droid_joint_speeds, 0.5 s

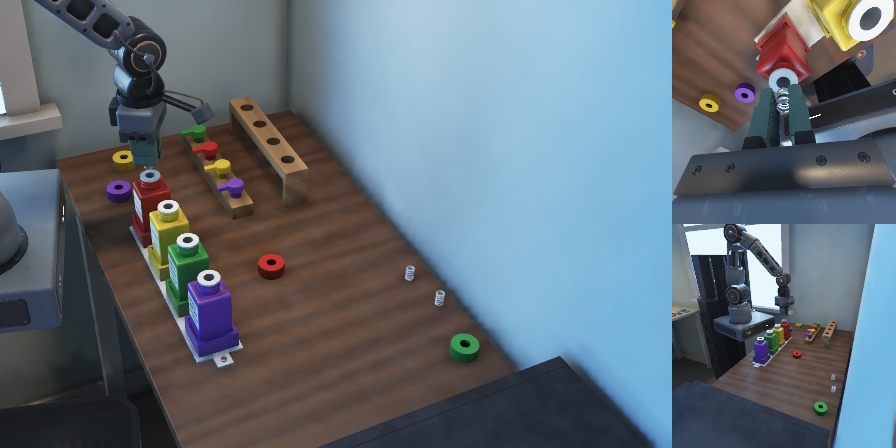R joints -24 -1 138 0 42 39, 324 115 928, 0 0 -100, -26 -96 0, 13. Torso joints 458. Base. Camera 338 -1093 1728, 19 76 -62, 98 -21 5

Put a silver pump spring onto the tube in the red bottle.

[0.00, 0.04, 0.00, 0.00, -0.04, 0.00, 0.90, 0.000, 0.000, 0.000, 0.000]
